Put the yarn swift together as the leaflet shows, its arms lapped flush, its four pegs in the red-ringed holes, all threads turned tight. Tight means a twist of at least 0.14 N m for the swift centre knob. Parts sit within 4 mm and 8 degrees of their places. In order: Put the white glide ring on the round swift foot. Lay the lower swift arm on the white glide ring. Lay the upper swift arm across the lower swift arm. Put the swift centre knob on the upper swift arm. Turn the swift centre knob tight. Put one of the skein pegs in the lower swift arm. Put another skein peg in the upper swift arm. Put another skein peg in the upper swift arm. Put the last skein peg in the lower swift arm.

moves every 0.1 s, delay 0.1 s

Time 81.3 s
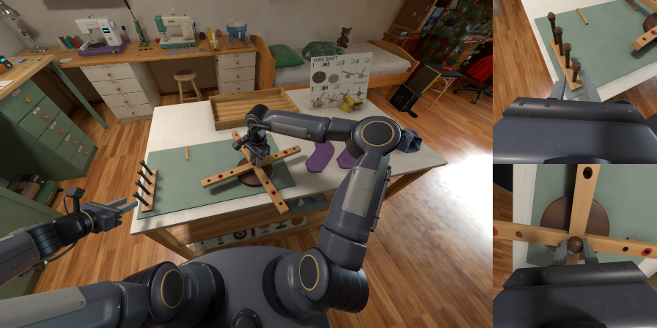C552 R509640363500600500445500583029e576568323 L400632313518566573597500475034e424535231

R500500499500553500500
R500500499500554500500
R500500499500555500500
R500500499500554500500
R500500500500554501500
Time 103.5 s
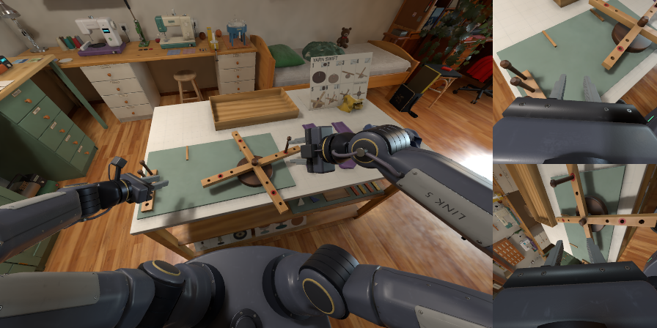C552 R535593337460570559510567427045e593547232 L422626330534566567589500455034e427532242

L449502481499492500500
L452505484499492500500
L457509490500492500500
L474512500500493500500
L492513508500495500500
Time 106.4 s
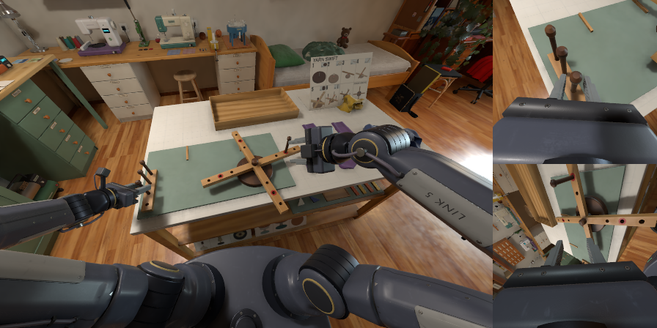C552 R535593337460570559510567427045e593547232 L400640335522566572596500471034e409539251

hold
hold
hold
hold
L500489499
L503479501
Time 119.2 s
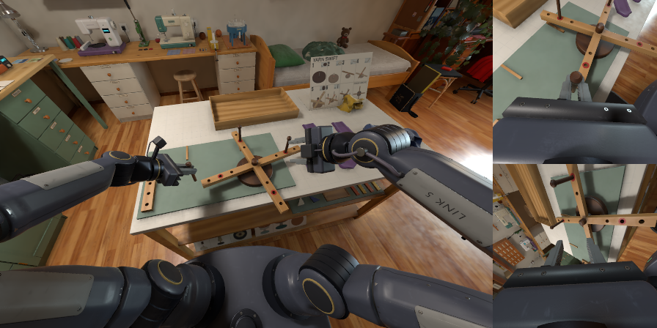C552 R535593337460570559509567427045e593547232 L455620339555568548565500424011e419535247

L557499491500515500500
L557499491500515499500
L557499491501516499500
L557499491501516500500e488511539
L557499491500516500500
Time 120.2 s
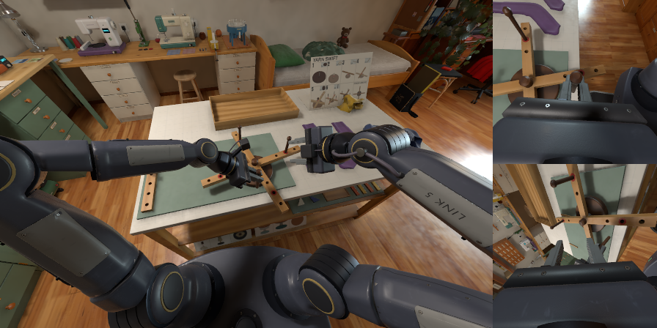C552 R535593337461570559509567427045e593547232 L516620329572568511514501401011e416543281

L537506494500510499500
L523506495500507499500
L510504497500504500500
hold
L501500499
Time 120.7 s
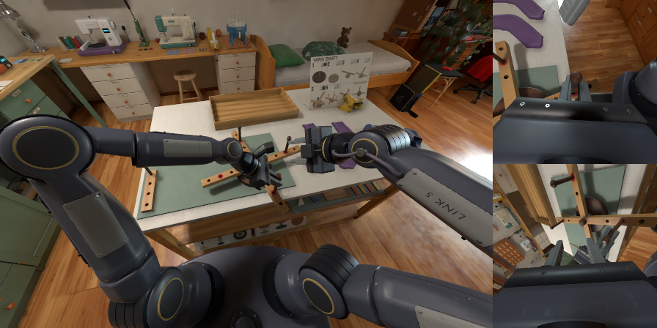C552 R535593336460570559509567427045e593547232 L530623327573568500500500400011e425547295

hold
hold
L499499499
hold
hold
L499499498
L498499498
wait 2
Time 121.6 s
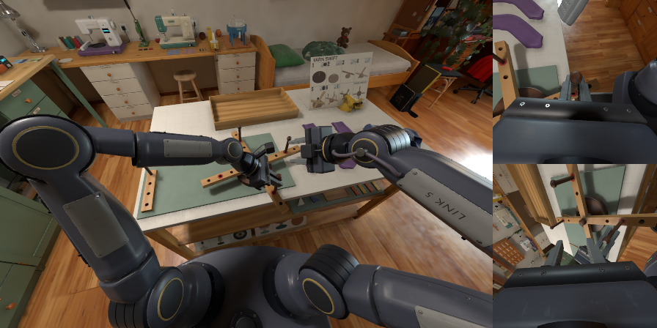C552 R535593337460570559509567427045e593547232 L530623327573568500500500400011e426546295

hold
L498504499
L497508498
L498509498500500499500
L499508499
L499509499
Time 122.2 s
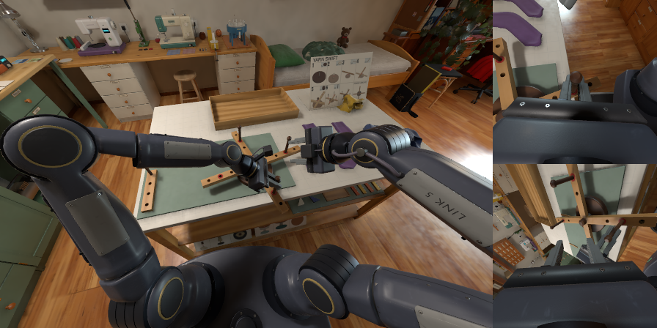C552 R535593337460570559509567427045e593547232 L529626327574567500500500400011e425548296

L499509499
L500506499
hold
hold
hold
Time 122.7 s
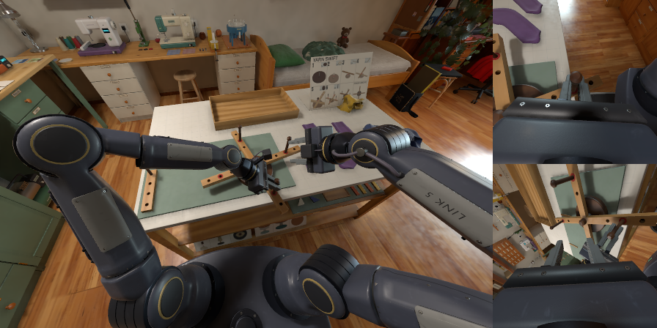C552 R535593337460570559509567427045e593547232 L529629327574567500500500400011e425549298

L499499499500500500523
hold
hold
hold
hold
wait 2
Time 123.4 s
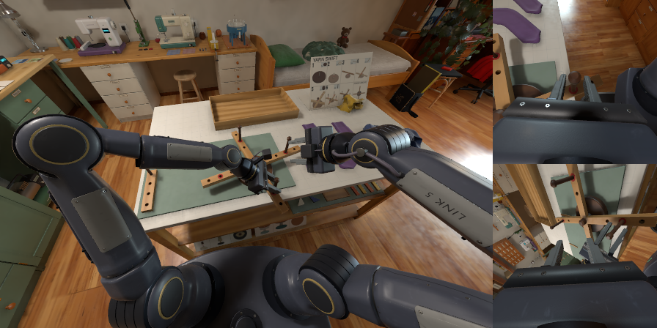C552 R535593337460570559509567427045e593547232 L529629327574567500500500400034e425549298

hold
hold
L492493499e492499494
L483486500e484496486
L469482501500497500500e477492474
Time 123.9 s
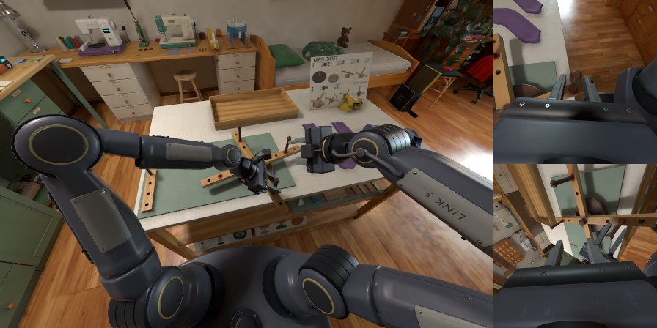C552 R535593336460570559509567426045e593547232 L528628327574567500500500400034e424549297

L460483502500494500500e474490466
L452490504500490500500e473490461
L448498506500487500500e476491460
L447502507500486500500e481492458
L446502507500486501500e487492458
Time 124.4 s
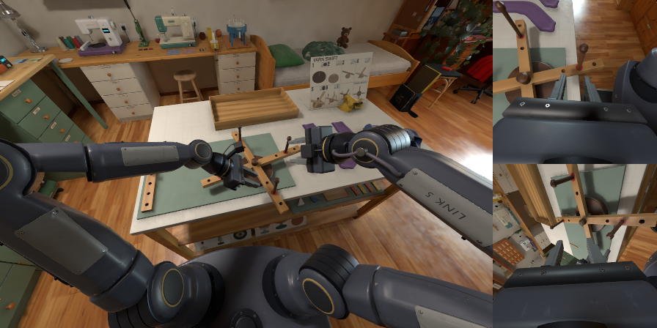C552 R535593337460570559509567427045e593547232 L507622329573567510514500401034e411544279

L446502507500485501500
L446502507500485500500
L447502507500485500500
L446502507500485500500
L446502507500486500500
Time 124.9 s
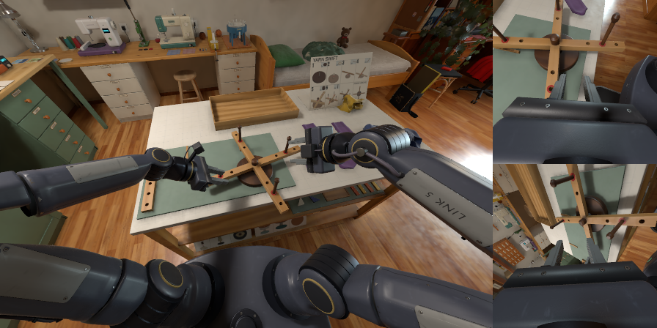C552 R535593337460570559510567427045e593547232 L478623333568568530540500408034e409540258

L446502507499486500500
L445502508500485501500
L445502507500485501500
L446502507500485500500
L445502507500485500500
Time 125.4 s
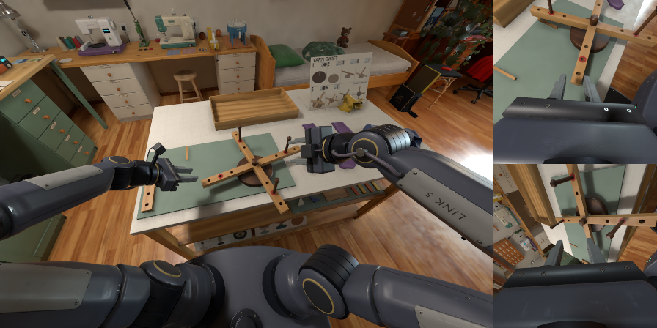C552 R535593337460570559509567427045e593547232 L449625337557568547563500422034e416536249

L446503507500485500500
L446502507500485501500
L445502507499485501500
L445502506499485500500
L444502506500485500500
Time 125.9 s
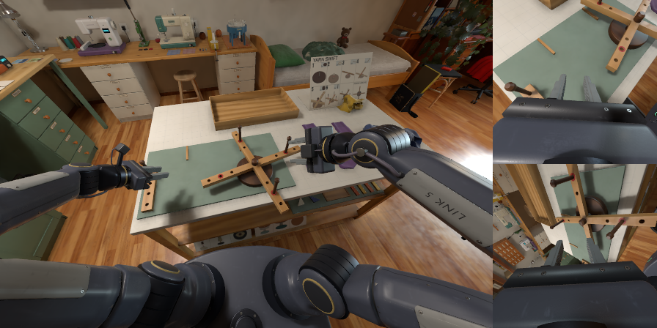C552 R535593337460570559509567427045e593547232 L420626341542568560582500442034e415536249

L446502507500485500500
L451506510500485500500e482509503
L460510513500485501500
L476512514500488501500
L492511514500492500500
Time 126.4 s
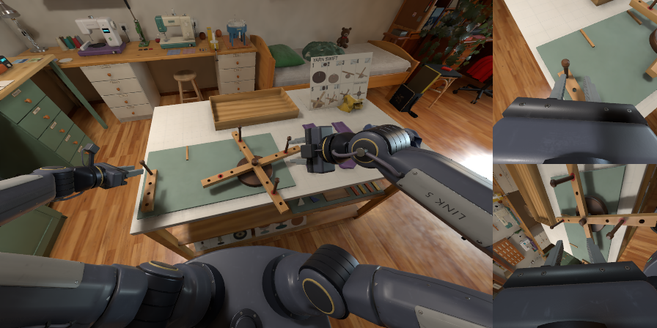C552 R535593337460570559510567427045e593547232 L393629346525568569594500467034e407540251

L500507509
L502502503501498501500
hold
L501499499500500500500
hold
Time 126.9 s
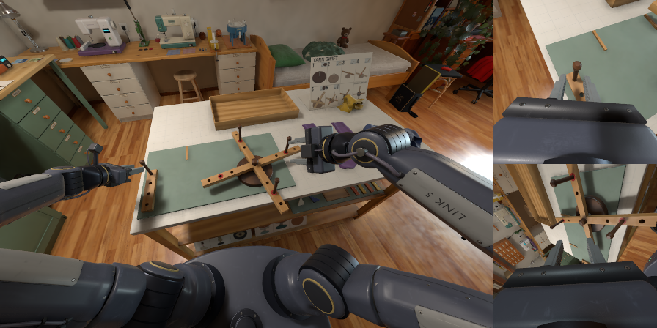C552 R535593337460570559510567427045e593547232 L391632350519568571597500474034e403542252

hold
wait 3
L502499500
hold
hold
hold
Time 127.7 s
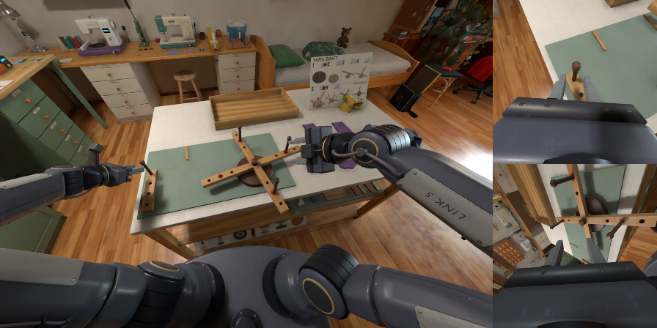C552 R535593337460570559510567427045e593547232 L391632350519568571597500474034e403542253

L502506506
L504512512
L505514515
L504512514
L504512513
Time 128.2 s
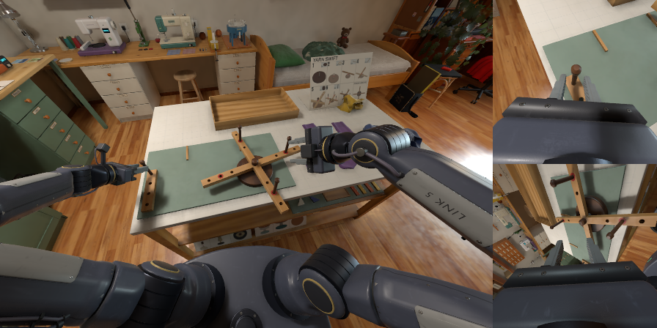C552 R535593337460570559510567427045e593547232 L393636354519568571597500474034e399545256

L504510511
L503505506
L501501501
hold
L500499499501500500466
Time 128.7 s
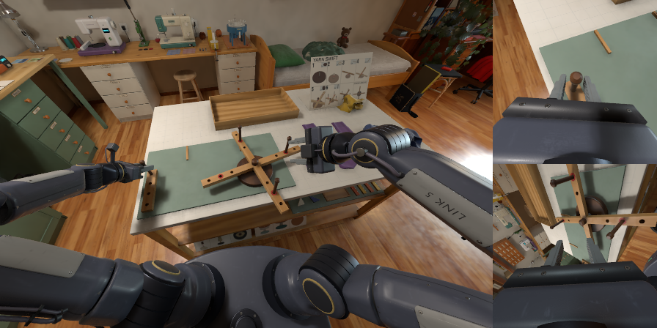C552 R535593337460570559510567427045e593547232 L394641359519568571597500474034e395549260

hold
L500500499500500500500
hold
hold
hold
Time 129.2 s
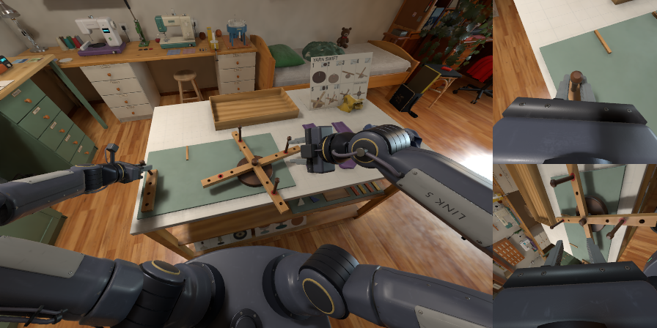C552 R535593337460570559510567427045e593547232 L394641359519568571597500474012e395549259

hold
hold
L501488500
L504478499500501500500
L518472497500505500500
L534473495500510500500
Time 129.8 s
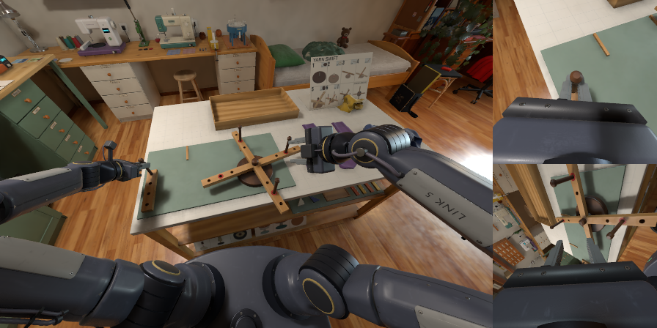C552 R535593337460570559510567427045e593547232 L394636359519568571596500473011e398547259

L545473494500514500500
L551474493500516500500
L552479493500516500500
L554484492500516500500
L556490492500516499500
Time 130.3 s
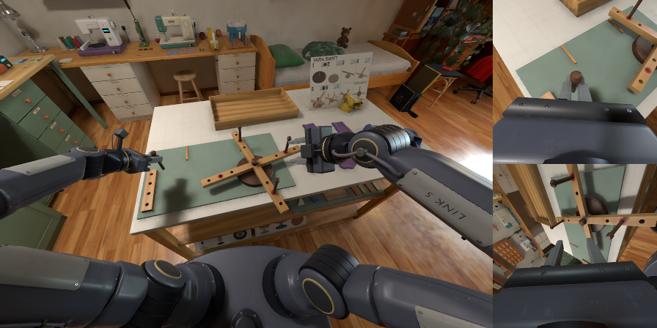C552 R535593337460570559510567427045e593547232 L417623356535568564588500452011e408540254

L557494492500516499500
L556498492500516500500
L557499491500516500500e495503507
L558499491500516500500
L556499491500516499500
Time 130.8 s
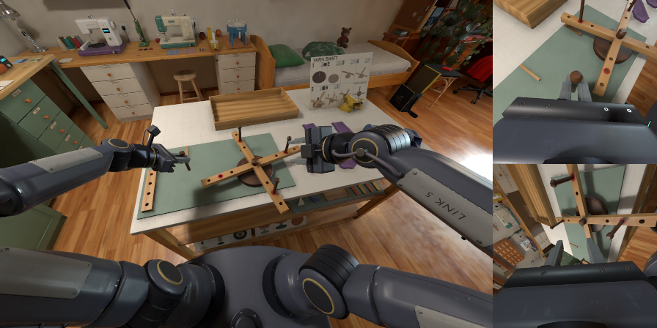C552 R535593337460570559509567427045e593547232 L447621352552568551570500428011e410539256

L554501491500516499500
L547503492500514500500
L536506493500510500500
L523506495500507500500
L511504497
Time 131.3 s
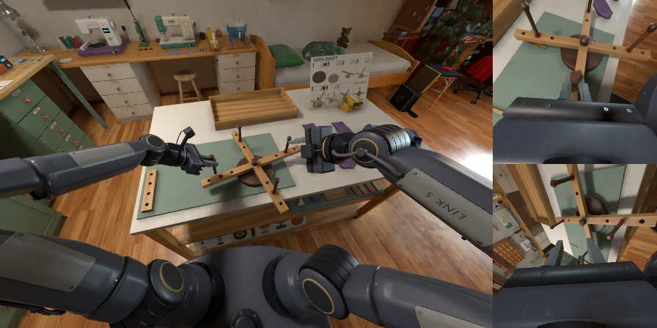C552 R535593337460570559509567427045e593547232 L472622348564568536549500413011e407542266

L505502499
hold
hold
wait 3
L499499499
hold
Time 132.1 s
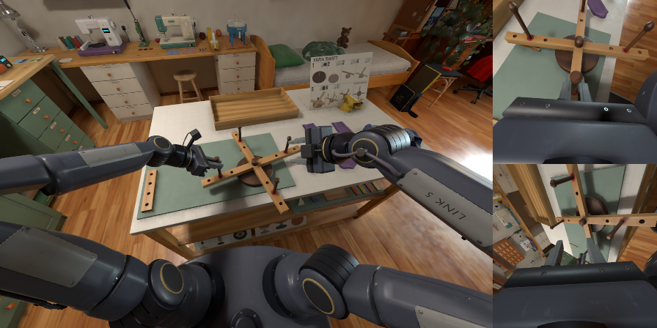C552 R535593337460570559509567427045e593547232 L476624348565568534547500412011e407543268

hold
hold
L500503498501500499500
L501507498502500498500
L501509498
L501509499
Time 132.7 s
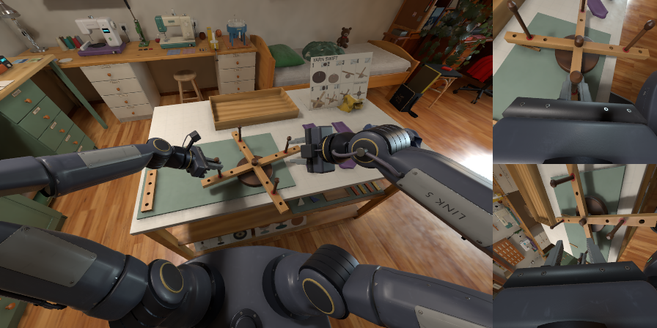C552 R535593337460570559509567427045e593547232 L476625347566567535547500412011e406544269

L500509499
L500509499
L500506499
hold
L501501500
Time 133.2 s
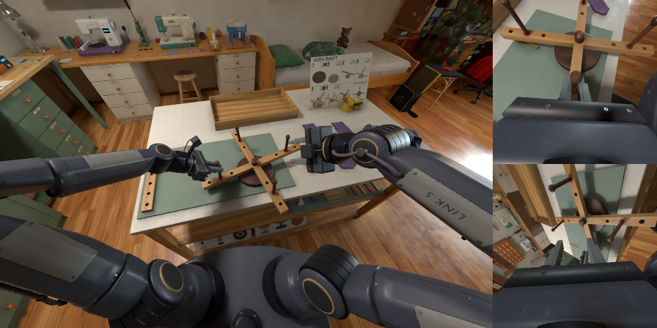C552 R535593337460570559509567427045e593547232 L476629347566567535547501412011e404546271

hold
hold
hold
hold
hold
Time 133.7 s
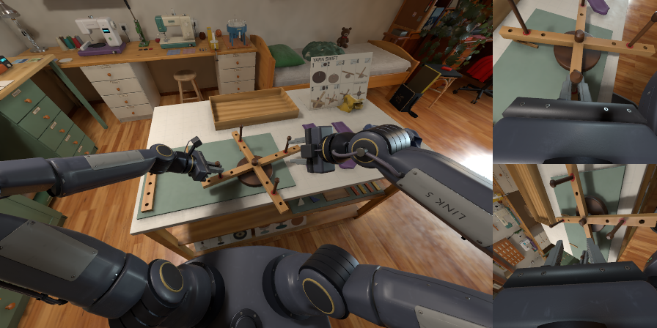C552 R535593337460570559509567427045e593547232 L476630347566567535547500412011e404546271

L498500505
L496500510
L495500514
L495499516
L496499514
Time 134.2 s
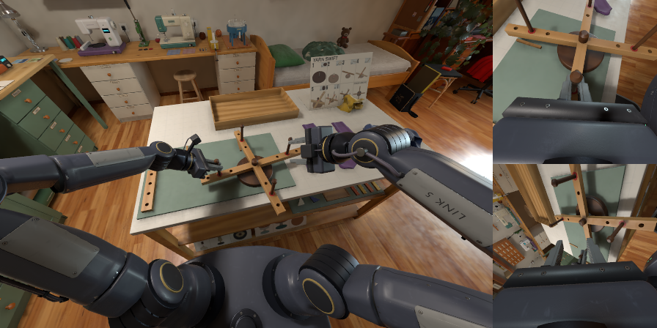C552 R535593337460570559509567427045e593547232 L474630351566567535547500412011e403547274

L497499510500500500523e495506507
L499500505e496505504
Le498502502
hold
hold
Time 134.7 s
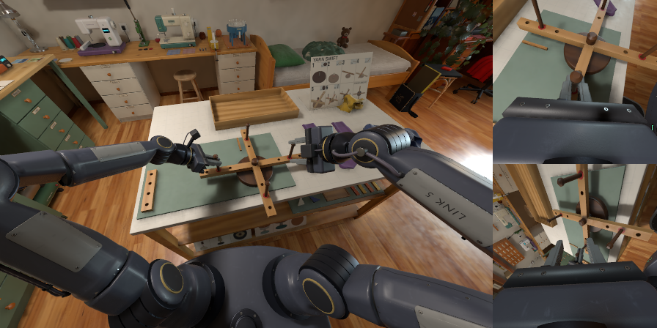C552 R535593336460570559509567427045e593547232 L473630356566567535547500412011e402549277

hold
hold
hold
hold
hold
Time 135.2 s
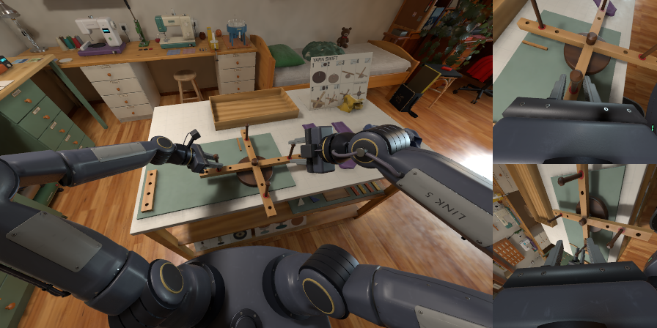C552 R535593337460570559509567427045e593547232 L473630355566567535547500412034e402549277

hold
hold
L499498498
L492492495
L485483491500500500540
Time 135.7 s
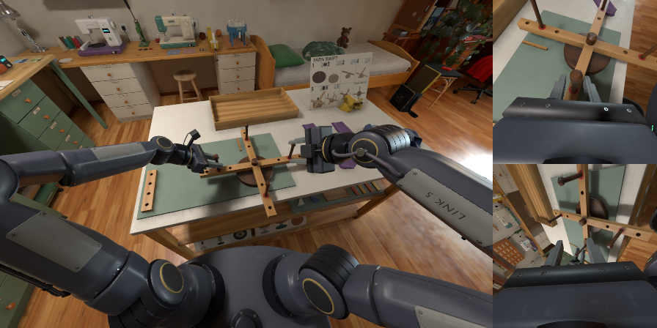C552 R535593337460570559509567427045e593547232 L473630355566567535547500412034e402549277

L477472487500500500540
L472463485500500500540
L471458484500500500540
L475458485500501499540
L481466489500501499532
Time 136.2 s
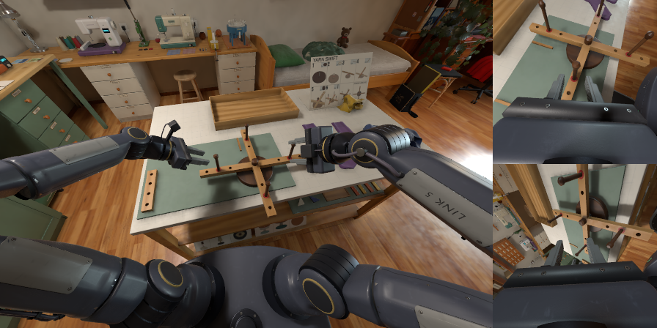C552 R535593337460570559510567427045e593547232 L461615349565567535547500412048e407541260

L487477492
L494488496
hold
hold
hold
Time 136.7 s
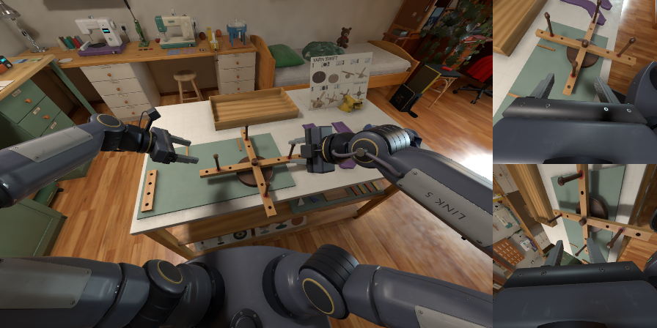C552 R535593337460570559510567427045e593547232 L455604346566566535547500411080e413537252

hold
hold
hold
hold
hold
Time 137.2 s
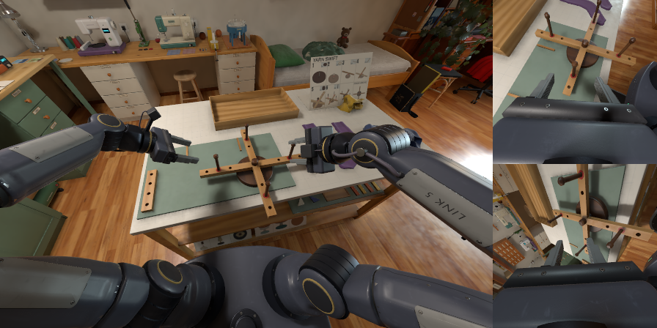C552 R535593337460570559509567427045e593547232 L455604346566566535546500411080e413537253

hold
hold
hold
hold
hold
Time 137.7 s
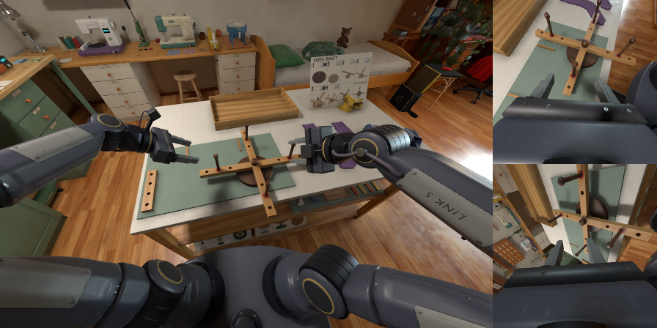C552 R535593337460570559509567427045e593547232 L455604346566566535546500411080e413537253

done
